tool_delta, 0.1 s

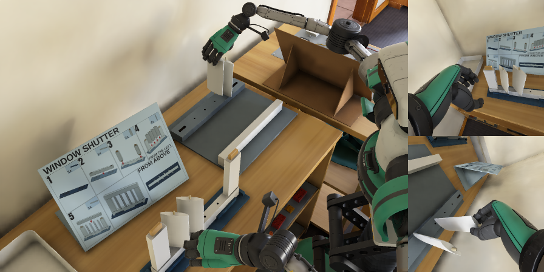R 38 935 1279, -35 90 26, -58 1 -82, 7, tips 14 35 125, 23 57 127, 4 56 127, -13 70 122, -27 73 109. L 8 867 477, -15 92 36, 98 19 -9, 44, tips 12 -17 124, 21 -76 126, 4 -77 125, -12 -77 121, -28 -79 109. Base. Camera 1174, 0 72 69, 100 0 0

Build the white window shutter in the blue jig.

R517537491498500496493t503522492i499491497m501490496l500500500 L500500500500500500501t500501500i500500500m499500500r500501500l501500500 B500500500
